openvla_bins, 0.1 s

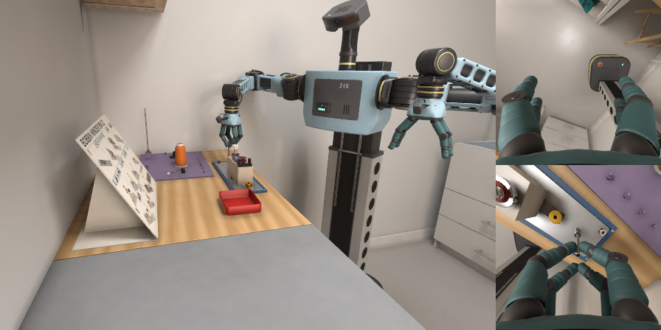R -74 -95 1343, -3 96 29, -81 -19 55, 1, tips 19 -9 130, 19 7 131, -19 5 130, -19 -6 130. L 465 -46 827, -2 96 29, -71 -22 67, 112, tips 19 66 131, 19 -66 131, -19 -66 131, -19 66 131. Base. Camera 406, 2 -96 -29

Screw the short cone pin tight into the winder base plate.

130 128 125 127 171 141 0 128 128 128 128 128 128 128 128 128 128 128 128 128 128 128 128 128 128 255 128 128 128 128 128 128 128 128 128 128 128 128 128 128 128
